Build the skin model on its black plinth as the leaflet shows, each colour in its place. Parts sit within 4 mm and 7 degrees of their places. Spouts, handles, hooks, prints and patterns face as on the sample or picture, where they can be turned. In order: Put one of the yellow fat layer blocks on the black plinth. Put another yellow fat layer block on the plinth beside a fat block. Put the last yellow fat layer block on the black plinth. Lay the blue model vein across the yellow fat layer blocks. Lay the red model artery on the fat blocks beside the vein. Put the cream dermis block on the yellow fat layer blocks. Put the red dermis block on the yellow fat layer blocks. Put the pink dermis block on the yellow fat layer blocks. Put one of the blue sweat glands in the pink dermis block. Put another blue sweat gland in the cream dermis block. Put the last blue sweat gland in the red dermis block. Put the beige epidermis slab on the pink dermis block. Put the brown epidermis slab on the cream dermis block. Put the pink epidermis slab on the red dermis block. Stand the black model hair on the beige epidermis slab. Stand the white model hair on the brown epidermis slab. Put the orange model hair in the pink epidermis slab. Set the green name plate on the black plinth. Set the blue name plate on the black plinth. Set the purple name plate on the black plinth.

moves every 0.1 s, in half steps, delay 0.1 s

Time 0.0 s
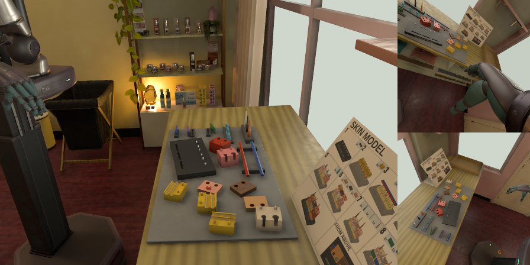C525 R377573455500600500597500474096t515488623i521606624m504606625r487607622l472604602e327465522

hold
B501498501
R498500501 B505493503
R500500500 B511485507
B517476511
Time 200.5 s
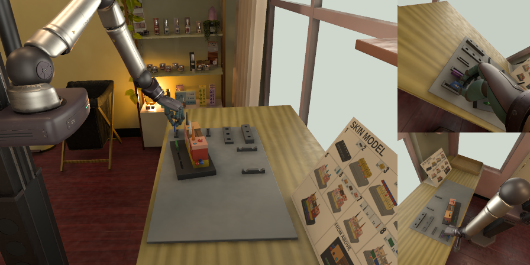C525 R469632558503600500600497502002t515537624i524554625m506554625r491540559l479540554e417501526

R473470381501490479500
R480484367500488477500
R488494360502488475500r499501499l500501499
R498498360502486477500
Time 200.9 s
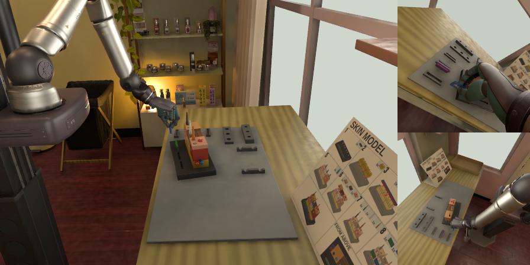C525 R466628538515599501598485508002t515538624i524554625m506554625r490541557l479541552e412496524

R510500363504486476500
R519500367504486476500r500501499l500501499
R526500377505488478500
R531502391505488480500
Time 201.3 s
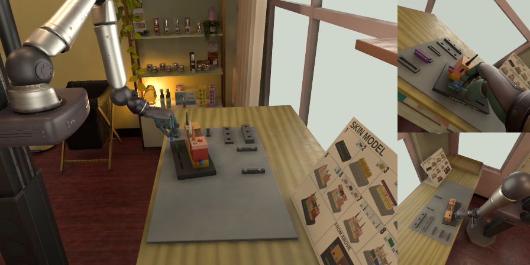C525 R469628519527596503595473514001t515538624i524554625m506554625r490542557l478542551e420499523

R527510414504490484500
R521518437503492489500
R513528462
R507534480
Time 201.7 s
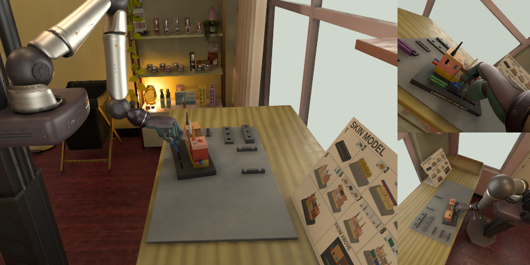C525 R474630506534594507592465518001t515538624i524554625m506554625r490542556l478542551e431508522

R502532491
R499526496
hold
hold
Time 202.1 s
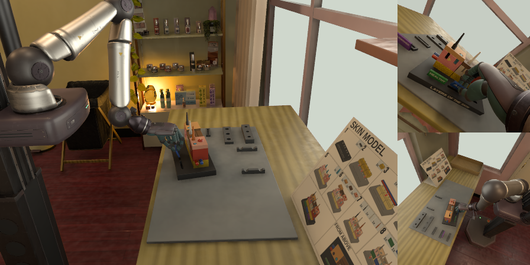C525 R474635505535593507592464519001t515538624i524554625m506554625r490542556l478542551e435515524

hold
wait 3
R500502500498498499500
R498504501495496497500
R499508502493494498500
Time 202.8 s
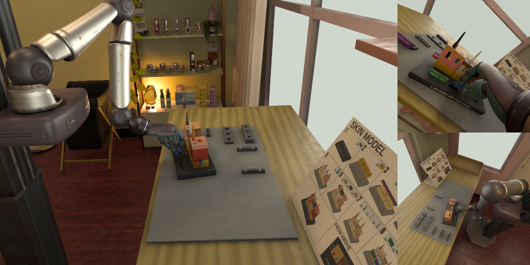C525 R475636505535593507591464519001t515538624i524554625m506554625r490542556l478542551e435516524

R498510501
R498510499
R495508497t500511497m500495498r500501499
R497508497
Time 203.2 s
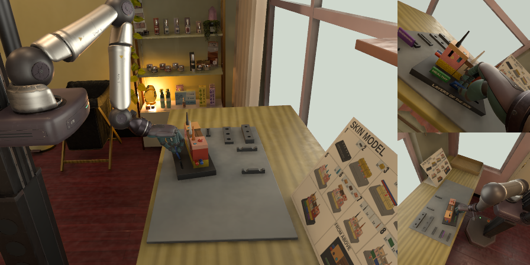C525 R475637505536593505591464522001t515538624i524554625m506554625r490542556l478542551e434518525

R502506499
R506506500
R508504500
R508504500
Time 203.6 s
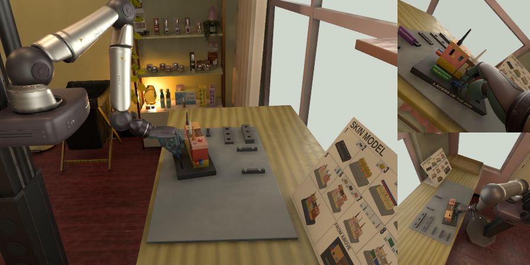C525 R475638505536593505591464522002t515538624i524555625m507554626r490543555l478542551e435519525

R506504500
R504504499
hold
hold
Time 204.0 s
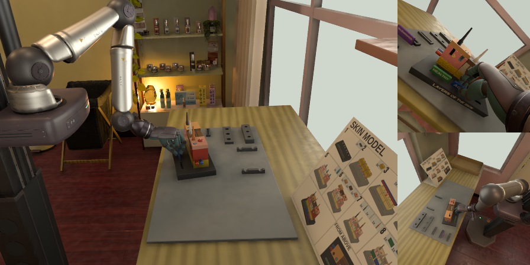C525 R476639506536593505591464522002t515538624i524555625m507554626r490543555l478542551e435520525

Rt500509496
R499498498t500504499i499498499m500498499
Rt500499500i500501500m500501500
R499496498t500497500i500503500m500503500
R499488498t500496500i500504500m500505500
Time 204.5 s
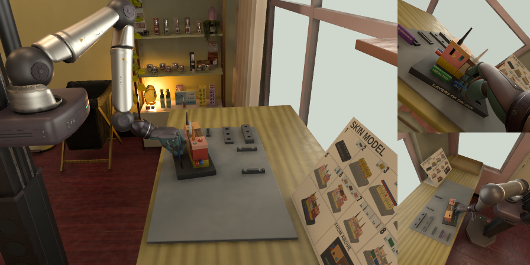C525 R476639506536593505591464522004t515536624i524556625m507555626r490543555l478542551e435520525

R498478499t500496500i500504500
R495460503t500498500i500502500m500505500r500499502l500499501
R488450511501500502500i500501500m500502499r500498504l500498503
R478450533500502506500r500498507l501498506
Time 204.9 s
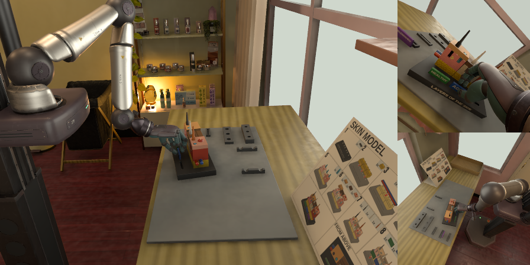C525 R476636506536593505591464522012t515533624i524560625m507561626r490542557l478542551e434514524

R465460555499506511500t500498500i500502500m500501499l501499503
R456474584498508517500m500502500l500500502e421428506
R452486608497510519500r500500502l500500502e414436510
R459494629498512523500r500500502e414448512
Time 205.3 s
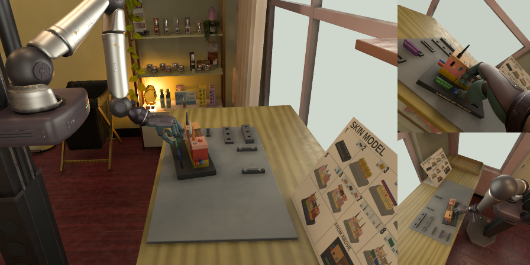C525 R471630515530595503593470520016t515531624i524561625m507562625r490541563l478540556e423503524

R472498640498512525500r500500502
R498498643500512525500r500500502l500500502
R521498643500512525500
R548496636500512525500
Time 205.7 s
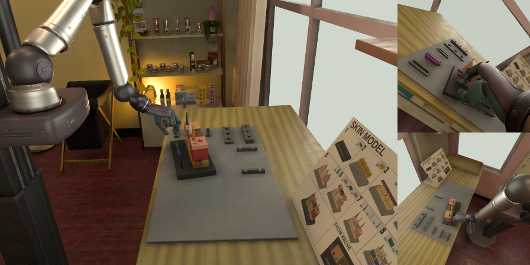C525 R468630536518598500597482513016t515531624i524562625m507563625r490541565l478540558e413498526

R564496628500510525500l501499501
R572500609502508522500
R570504587503506520500
R554518558504506514500
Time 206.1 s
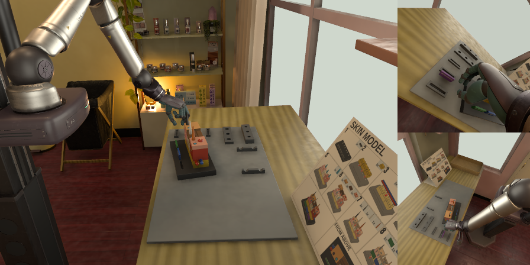C525 R477630556506600499600494508016t515531624i524562625m507563625r490541566l479539560e417501527

R536528534503504510500
R517530516
R505524505
R502514499
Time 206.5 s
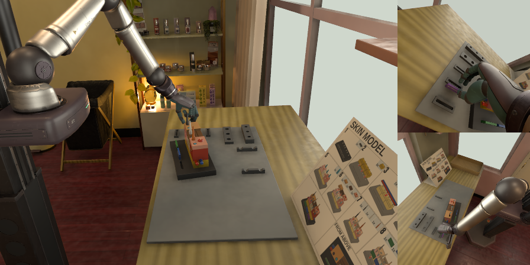C525 R483633562500600500600500505016t515531624i524562625m507563625r490541566l479539560e423505526

hold
hold
hold
hold
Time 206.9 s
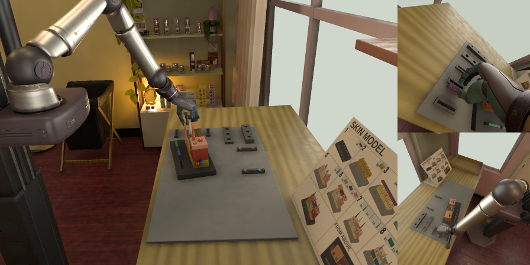C525 R483635562500600500600500505016t515531624i524562625m507563625r490541566l479539560e424507526

R498506499
R498514501
R498526501
R498534501500498500500t500504500i500496500m500495500
R498532501
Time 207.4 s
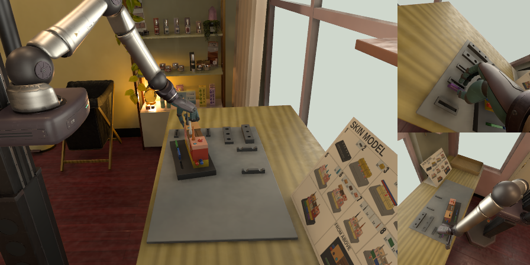C525 R483639562500600500600500506015t515532624i524561625m507562625r490541566l479539560e425510528

R498524499t500504500i500496500m500495500
Rt500504500i500496500m500495500
Rt500504500i500496500m500495500
R498500499t500504500i500496500m500495500
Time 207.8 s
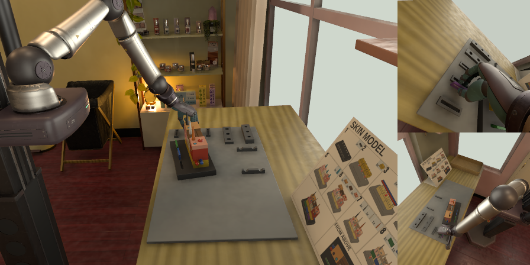C525 R483642562500600500600500506004t515536624i524556625m507555625r490541566l479539560e425513529

R498500499t500499500i500495500m499500500
Rt500503499i499499500m499498499
Rt501509497i499498499m499497498r500500498l500500498
R498494499t502514496i498497498m500495498r500500497
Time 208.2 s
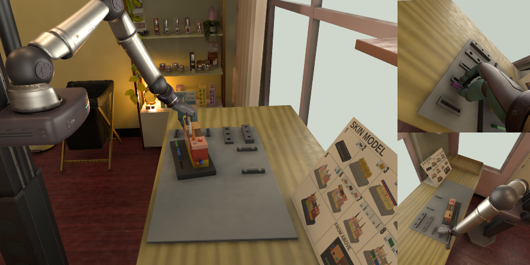C525 R483642563500600500600500506003t515536624i524555626m506554625r490541565l479539559e425513529

R497486497t501512496i499496498m500495497l501500497
R497470495499500498500i499494497m500494497r500500497e492478494
R491456490r500500497l501501497e485466489
R476442477499500496500i499494498
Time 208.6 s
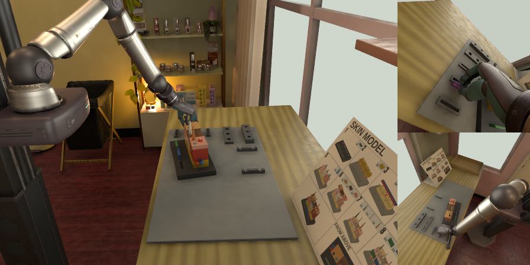C525 R483640562500600500600500506002t515538624i524555625m507554625r490540562l479539556e424511529

R458434459500498494500r500500497l500500498
R437442434501496489500l500500498
R423456411502494485500r500501497l500500498
R417476387500494484500e426462503
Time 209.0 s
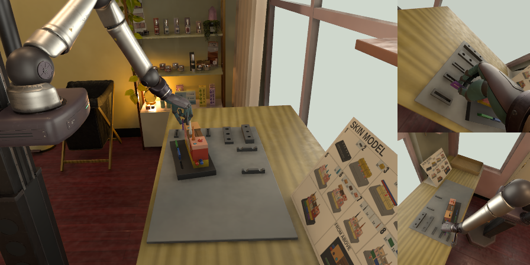C525 R477631556504600500600496508002t515538624i524555625m507554625r491540559l479540554e416503527

R421488372501494481500l500501498
R435496362502494483500r499501498
R449500358504492482500
R469498357504492482500
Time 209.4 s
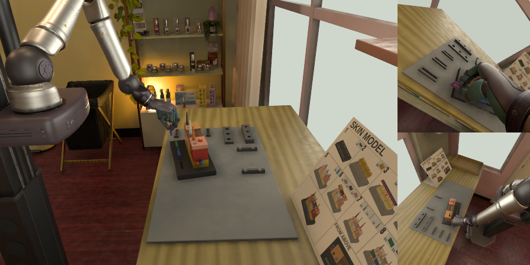C525 R465629533516599500598484511002t515538624i524555625m507554625r490542556l479541551e410497526

R487500355504492482500r500501499l500501499
R510500355506492482500
R529500356506492482500
R545500362504492482500e601566484
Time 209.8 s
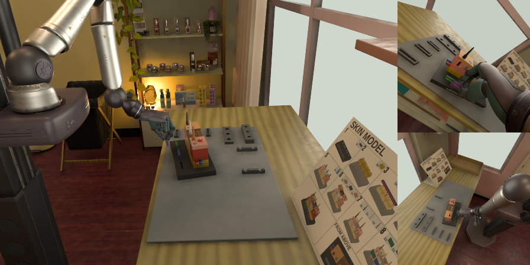C525 R466629510526597503595474515002t515538624i524555625m507554625r490543555l478542550e422502524

R553502370504492484500e602572478
R554506391503494487500
R548514413503496489500
R534524441502498491500
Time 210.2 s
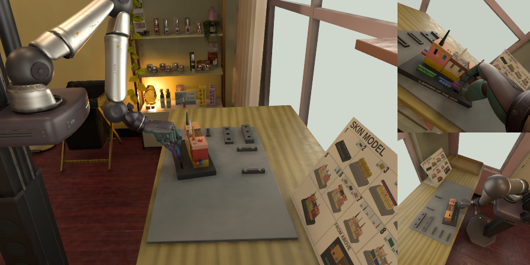C525 R474629494532594506593467517002t515538624i524555625m507554625r490543555l478542550e434510521

R520534466
R508534483
R502528493
hold
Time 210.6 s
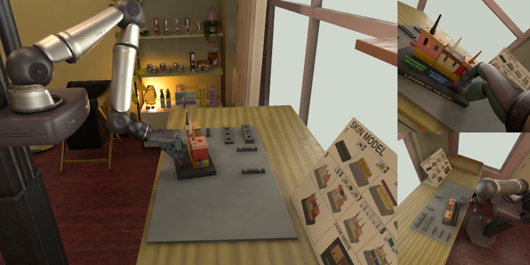C525 R478634488535593507592464518002t515538624i524555625m507554625r490543555l478542550e443521519

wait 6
R499500498
hold
hold
hold
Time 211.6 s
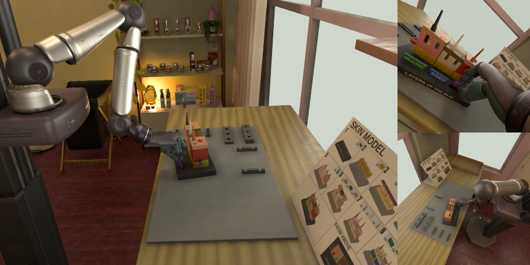C525 R478636488535593506592464518002t515538624i524555625m507554625r490543555l478542550e443522520

hold
R498502501499496498500
R499506502498494499500
R499508502
R498510501
R495510497
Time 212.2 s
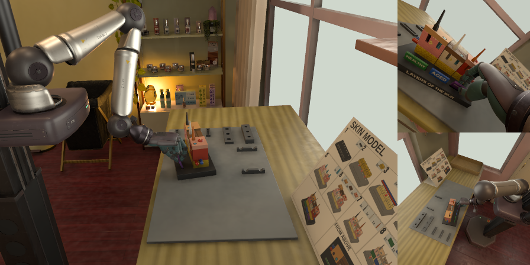C525 R478637489535593506591464521002t515538624i524555625m507554625r490543555l478542550e443524520

R495508497
R499506498
R506506498
R508506500
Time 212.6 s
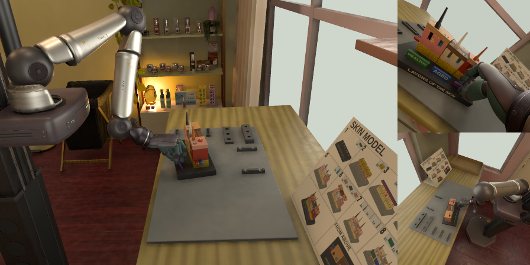C525 R478638489535593506591464521002t515538624i524555625m507554625r490543555l478542550e444525520

R508506500
R506506500
hold
R502504499
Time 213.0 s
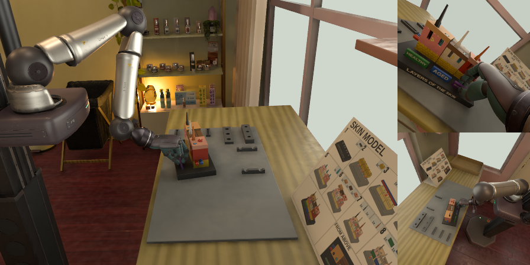C525 R479639489535593506591464521002t515538624i524555625m507554625r490543555l478542550e444526520

Rt502510497m499493497
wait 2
R499500498t501506498i499496498m500496498
R499498498t500501500i500499500m500499500
Rt500498500i500502500m500502500
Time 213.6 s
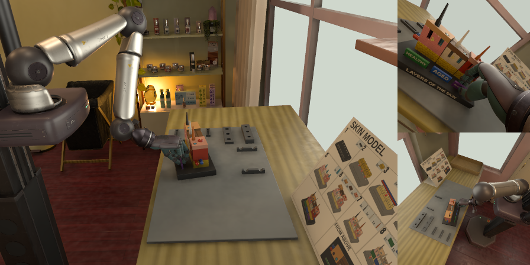C525 R479639489535593506591464521002t515538624i524555625m506554626r490543555l478542550e444526520

R499496498t500497500i500504500m500504500
R499488498t500497500i500504500m500504500
R497478497m500503500
R497458497t500499500i500502500m500503500r500498502l500500502e482458501
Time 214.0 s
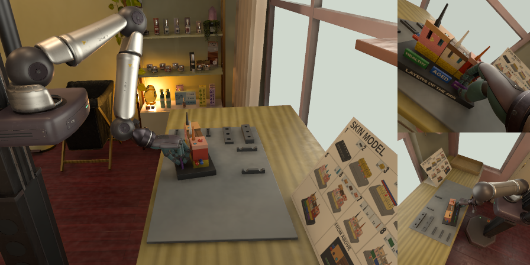C525 R480639489535593506591464521009t515535624i524559626m507559626r490543555l478542550e444524520

R498438499t500499500r500498506l500499503
R499420496499500504500r500499505l501498506
R500408494499500511500r500499503l500499503
R502402485497500521500r500500505l501498503
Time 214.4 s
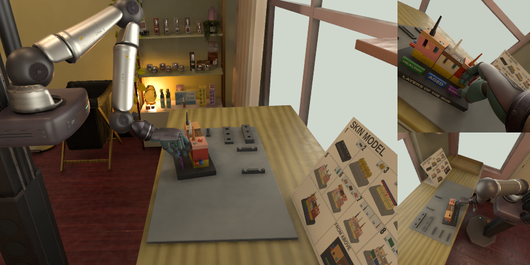C525 R480629489534594506591465521012t515534624i524560625m507561626r490541561l478540555e439511518

R505400478494500533500l501499503
R505398472492500541500r500500504l501499503
R506398467491500546500t500494500i500506500m500506499
R504398468492500539500t500488500i500511500m500511499r500500501l500500501
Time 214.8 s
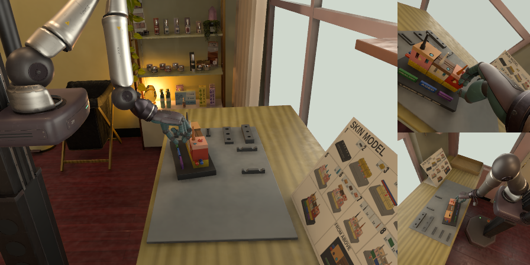C525 R480614487518598504596482521013t515533624i524561625m507561626r490540565l479539558e429484501

R505398472494500531500m500510500l500500501
R503408479495500520500
R500424485
R500450492
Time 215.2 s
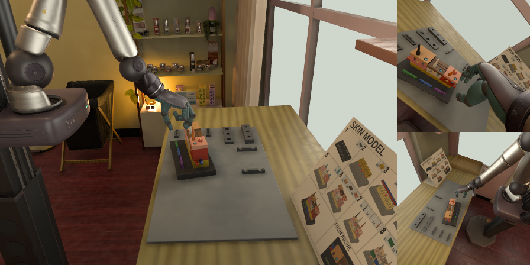C525 R480599483501600501598499522034t515522624i524571625m507572625r490540566l479539559e416467480

hold
hold
hold
hold
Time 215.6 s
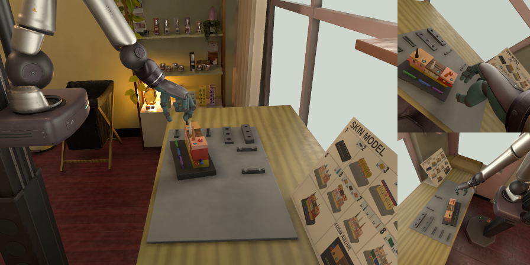C525 R480595483500600500598500522035t515522624i524571625m507572625r490540566l479539559e413466476

hold
hold
hold
hold
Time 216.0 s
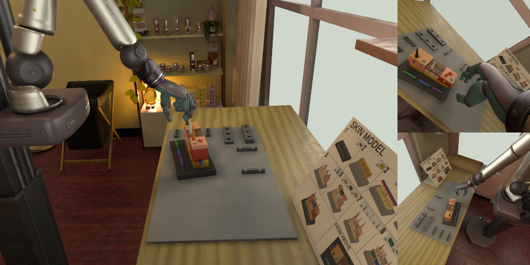C525 R480595483500600500598500522035t515522624i524571625m507572625r490540566l479539559e413466476

hold
hold
hold
hold
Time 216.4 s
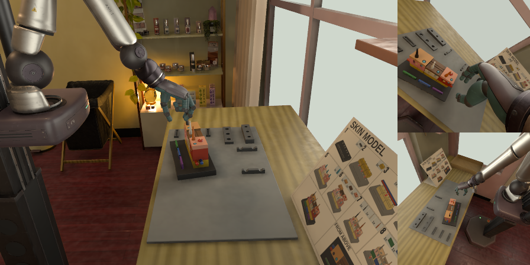C525 R480595483500600500598500522035t515522624i524571625m507572625r490540566l479539559e413466476

done
